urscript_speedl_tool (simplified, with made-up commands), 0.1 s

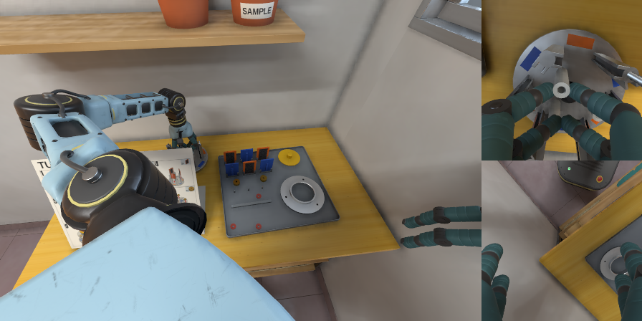R 331 308 74, 0 100 0, -85 0 53, 112, tips 19 -66 131, 19 66 131, -19 66 131, -19 -66 131. L -221 566 540, 1 100 -1, -98 1 -21, 10, tips 19 13 131, 19 -14 131, -19 -6 128, -19 6 128. Base. Head 49 50. Camera 1469, 0 77 64, 100 0 0

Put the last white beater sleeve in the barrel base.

right: speedl(in_tool([0.000, 0.000, 0.000, 0.00, 0.00, 0.00]), a=5)
right: rq_move(0)
right: set_thumb([0.000, 0.000, 0.000])
right: set_index([0.000, 0.000, 0.000])
right: set_middle([0.000, 0.000, 0.000])
right: set_ring([0.000, 0.000, 0.000])
left: speedl(in_tool([0.000, 0.000, 0.000, 0.00, 0.00, 0.00]), a=5)
left: rq_move(255)
left: set_thumb([0.000, 0.000, 0.000])
left: set_index([0.000, 0.000, 0.000])
left: set_middle([0.000, 0.000, 0.000])
left: set_ring([0.000, 0.000, 0.000])
set_base([0.000, 0.000, 0.00])
set_head([0.00, 0.00])
